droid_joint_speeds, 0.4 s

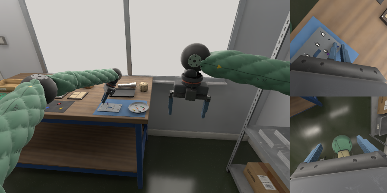R joints 96 36 -81 118 -81 99 -98, 640 -49 231, 0 0 -100, 0 -100 0, 110. L joints 92 32 -109 50 84 -100 140, 985 480 31, -27 42 -87, 84 55 0, 13. Torso joints 616. Camera 156 18 550, 86 17 -47, 19 -98 0

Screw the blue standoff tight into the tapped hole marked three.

[0.00, 0.00, 0.00, 0.00, 0.00, 0.00, 0.00, 0.00, -0.01, 0.00, 0.01, 0.01, -0.02, 0.00, -0.01, 1.00, 0.000]
